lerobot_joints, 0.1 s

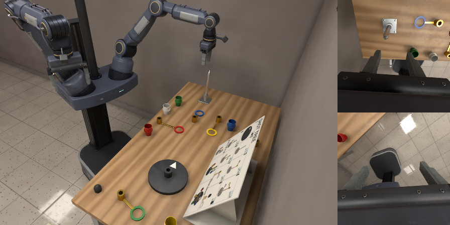R joints 1 8 3 83 -20 90 18, 422 -302 360, 0 0 -100, -26 -97 0, 110. L joints 8 33 -14 56 -12 86 -5, 538 422 279, -1 0 -100, 24 -97 0, 54. Torso joints 580. Base. Camera 1226 -565 816, -56 56 -61, 70 72 2
{"right_j1.pos": 0.7, "right_j2.pos": 8.0, "right_j3.pos": 3.0, "right_j4.pos": 83.1, "right_j5.pos": -20.2, "right_j6.pos": 89.6, "right_j7.pos": 17.7, "right_grip.pos": 100, "left_j1.pos": 7.9, "left_j2.pos": 33.2, "left_j3.pos": -13.6, "left_j4.pos": 55.6, "left_j5.pos": -11.8, "left_j6.pos": 85.8, "left_j7.pos": -4.9, "left_grip.pos": 49, "t1.pos": 580.3, "forward.pos": 0.0, "left.pos": 0.0, "turn_left.pos": 0.0}

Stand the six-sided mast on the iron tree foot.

{"right_j1.pos": 0.6, "right_j2.pos": 8.0, "right_j3.pos": 3.1, "right_j4.pos": 83.2, "right_j5.pos": -20.3, "right_j6.pos": 89.7, "right_j7.pos": 17.7, "right_grip.pos": 100, "left_j1.pos": 11.0, "left_j2.pos": 37.0, "left_j3.pos": -13.8, "left_j4.pos": 51.7, "left_j5.pos": -10.6, "left_j6.pos": 84.5, "left_j7.pos": -5.6, "left_grip.pos": 44, "t1.pos": 580.4, "forward.pos": 0.0, "left.pos": 0.0, "turn_left.pos": 0.0}
